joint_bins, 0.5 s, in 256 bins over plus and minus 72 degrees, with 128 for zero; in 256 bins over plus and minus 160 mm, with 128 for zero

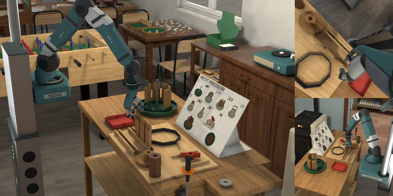R joints 40 31 115 35 138, 427 -294 1006, 60 3 -80, -80 -3 -60, 9, tips 13 33 114, 17 73 107, 6 40 64. Torso joints 755. Base. Camera -367 -2143 1882, 38 85 -37, 91 -41 0

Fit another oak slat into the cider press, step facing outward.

128 136 127 121 128 28 128 127 129 128 128 128 128 128 128 128 128 128 128
